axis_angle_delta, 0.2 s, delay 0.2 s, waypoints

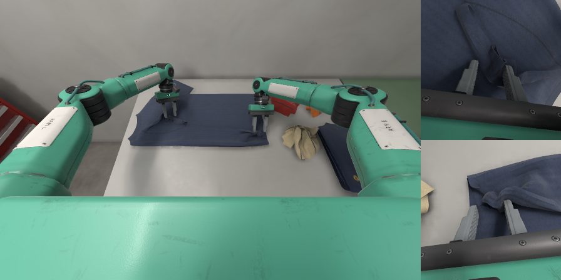R 576 -244 829, -71 0 -71, -2 100 1, 40. L 671 212 831, -47 -1 -88, -48 84 25, 40. Base. Head 0 58. Camera 126 0 1453, 53 0 -85, 0 -100 0

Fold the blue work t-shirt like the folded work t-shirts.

right position: 1.5 -0.3 0.6; rotation: -0.16 -0.96 0.23 0.3; gripper: 4.4
left position: 1.5 0.1 0.6; rotation: 0.38 -0.92 -0.11 0.2; gripper: 4.4
base: 0.0 0.1 0.0
head: 0.2 0.0
